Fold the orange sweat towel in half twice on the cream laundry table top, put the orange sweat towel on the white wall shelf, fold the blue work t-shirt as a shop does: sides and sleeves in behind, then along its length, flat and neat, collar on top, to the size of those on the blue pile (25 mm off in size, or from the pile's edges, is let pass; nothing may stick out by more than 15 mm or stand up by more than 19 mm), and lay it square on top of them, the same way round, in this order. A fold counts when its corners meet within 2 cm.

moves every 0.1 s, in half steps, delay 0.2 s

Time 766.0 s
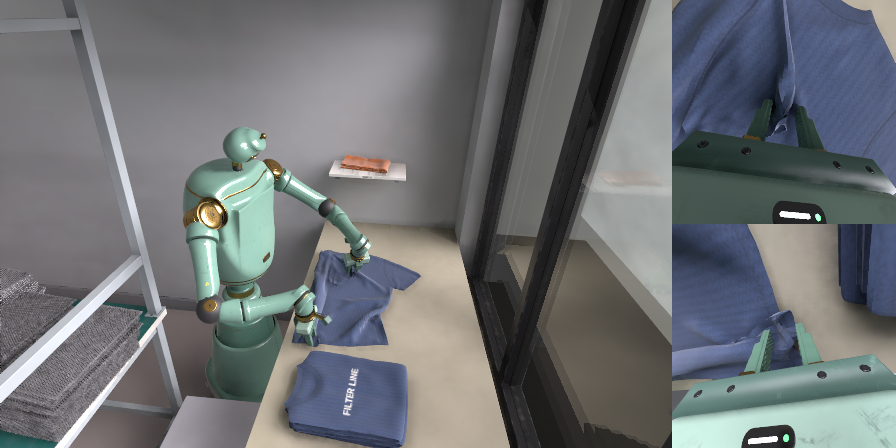C528 R481769522512598513478516404030e405710496 L521769634487590542596500530034e492706672

hold
hold
hold
R498502500500500500490 L500500500500500500490
R498504502500500500490 L500500500500500500490
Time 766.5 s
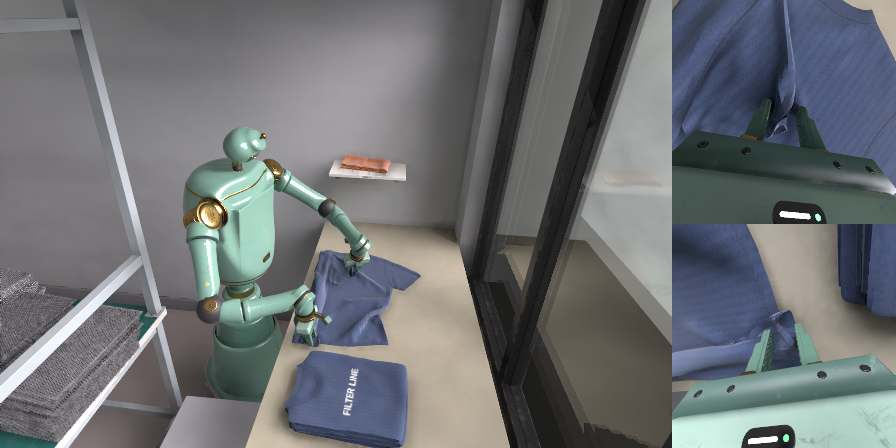C528 R481769522512598513478515404031e405710496 L521769634487590542596500530037e492706672

R500504502500500500490 L500500500500500500490
R500500500500500500490 L500498502500500498490
R500498500500500500490 L500498500500500498492
R500498500500500500494 L498500500500500500492
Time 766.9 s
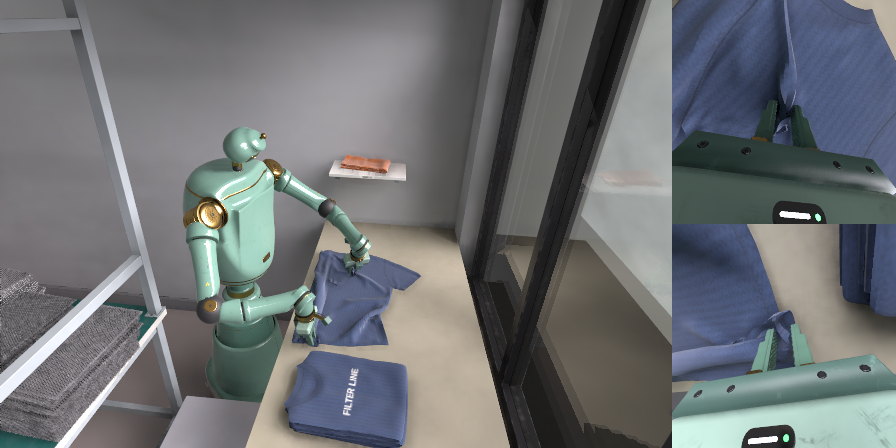C528 R481770522512598513478515404021e405711497 L521769634487590542596500530017e492706673

R498500500500500500495 L498500500500500500494
R498500500
hold
hold
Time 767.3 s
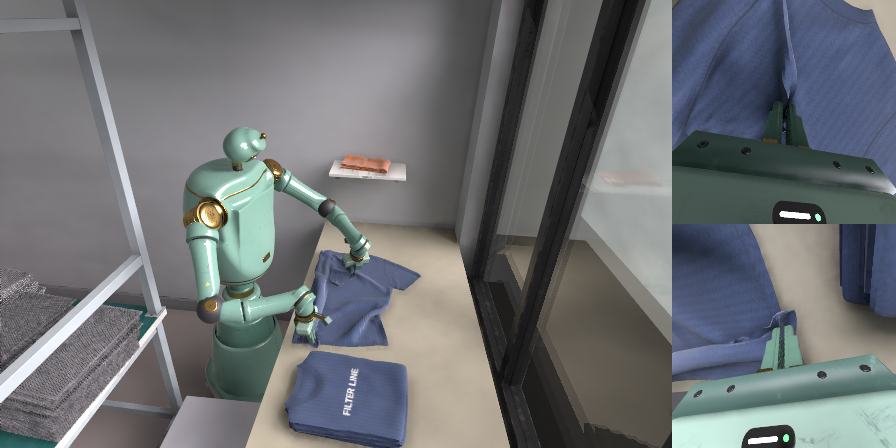C528 R481769522512598513478516404004e405710497 L521769634488590542595499530004e492706673

R500500500
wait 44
R500496500 L500496500
R500494500 L500490502
R498490498 L498486502
R498484498 L496482503
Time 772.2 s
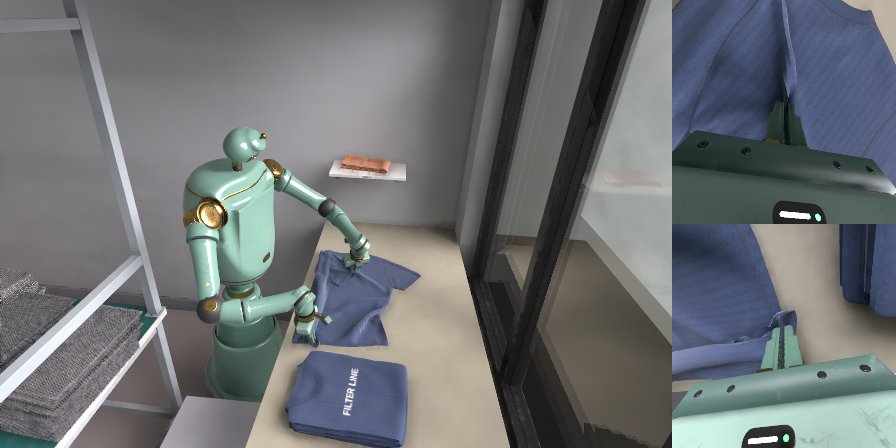C528 R481769522512598513478516404004e405710496 L521768634488590542596499530004e492705673

R500480498 L497478505
R500478500 L497476507
R498478500506500499500 L497476507498502502500
R498476500510500499500 L495476507498504500500
